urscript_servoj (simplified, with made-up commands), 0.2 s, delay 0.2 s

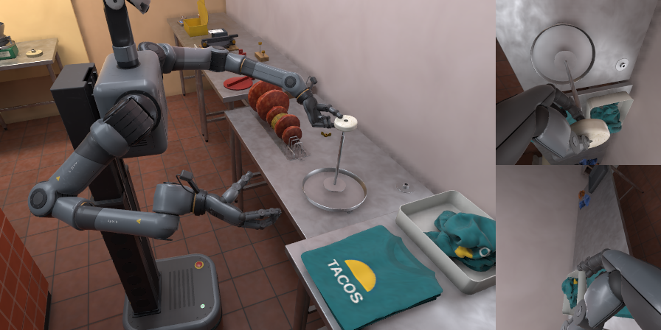R joints -56 16 40 138 -93 23 -108, 360 -426 1200, 92 39 8, 38 -82 -42, 96, tips 17 -13 122, 29 106 123, 6 107 125, -18 107 121. L joints 66 43 -67 69 -74 30 -24, 731 -23 1133, 67 -74 4, 6 11 99, 7, tips 16 -30 123, 25 -63 125, 6 -45 64, -14 -43 57. Torso joints 773. Base. Camera 225 -1040 1775, 13 78 -61, 98 -18 -2
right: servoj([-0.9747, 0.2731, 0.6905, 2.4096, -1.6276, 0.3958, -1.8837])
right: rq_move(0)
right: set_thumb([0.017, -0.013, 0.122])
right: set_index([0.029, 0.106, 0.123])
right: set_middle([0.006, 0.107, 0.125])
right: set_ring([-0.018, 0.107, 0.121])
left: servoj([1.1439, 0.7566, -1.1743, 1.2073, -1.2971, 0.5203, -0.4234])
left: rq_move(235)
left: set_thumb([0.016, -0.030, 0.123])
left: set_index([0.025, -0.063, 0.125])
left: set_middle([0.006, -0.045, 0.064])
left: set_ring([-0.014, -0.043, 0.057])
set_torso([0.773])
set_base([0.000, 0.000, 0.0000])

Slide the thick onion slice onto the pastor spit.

right: servoj([-0.9751, 0.2722, 0.6897, 2.4110, -1.6291, 0.3953, -1.8828])
left: servoj([1.0978, 0.7366, -1.1469, 1.1822, -1.2453, 0.5374, -0.4705])
left: rq_move(255)
left: set_thumb([0.020, -0.045, 0.119])
left: set_index([0.024, -0.048, 0.120])
left: set_middle([0.006, -0.045, 0.063])
left: set_ring([-0.013, -0.043, 0.057])
